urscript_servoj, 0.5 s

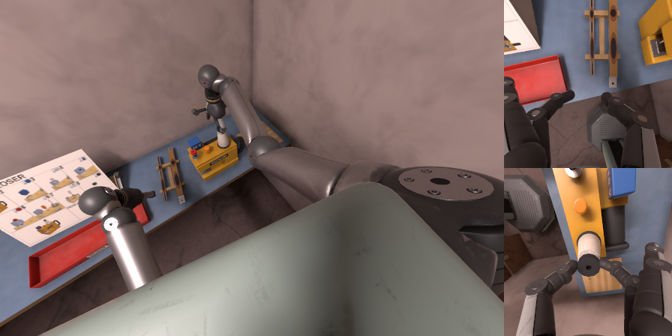R joints 52 -10 10 52 -46 -109 41, 693 -127 278, -1 1 -100, 100 9 -1, 30, tips 0 -24 144, 23 89 140, 0 23 147, -23 88 140. L joints -1 -5 6 116 15 -91 62, 526 267 202, 41 -4 -91, -10 -99 0, 40, tips 0 30 145, 23 -102 129, 0 -28 146, -23 -103 129. Torso joints 931. Base. Camera 119 -27 843, 47 -22 -85, -41 -91 0
servoj([0.9000, -0.1727, 0.1817, 0.9090, -0.8069, -1.9026, 0.7098]) # right
rq_move(195) # right
set_thumb([0.000, -0.024, 0.144]) # right
set_index([0.023, 0.089, 0.140]) # right
set_middle([0.000, 0.023, 0.147]) # right
set_ring([-0.023, 0.088, 0.140]) # right
servoj([-0.0176, -0.0940, 0.1123, 2.0279, 0.2585, -1.5854, 1.0786]) # left
rq_move(174) # left
set_thumb([0.000, 0.030, 0.145]) # left
set_index([0.023, -0.102, 0.129]) # left
set_middle([0.000, -0.028, 0.146]) # left
set_ring([-0.023, -0.103, 0.129]) # left
set_torso([0.931])
set_base([0.000, 0.000, 0.0000])

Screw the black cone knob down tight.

servoj([0.8357, -0.1542, 0.0259, 1.0255, -0.3740, -1.8944, 1.2671]) # right
rq_move(225) # right
set_thumb([0.000, -0.016, 0.142]) # right
set_index([0.023, 0.083, 0.144]) # right
set_middle([0.000, 0.006, 0.140]) # right
set_ring([-0.023, 0.080, 0.144]) # right
servoj([-0.0201, -0.0945, 0.1120, 2.0313, 0.2585, -1.5855, 1.0786]) # left
rq_move(173) # left
set_thumb([0.000, 0.031, 0.145]) # left
set_index([0.023, -0.103, 0.130]) # left
set_middle([0.000, -0.029, 0.146]) # left
set_ring([-0.023, -0.102, 0.130]) # left
set_base([0.000, 0.000, -0.0002])
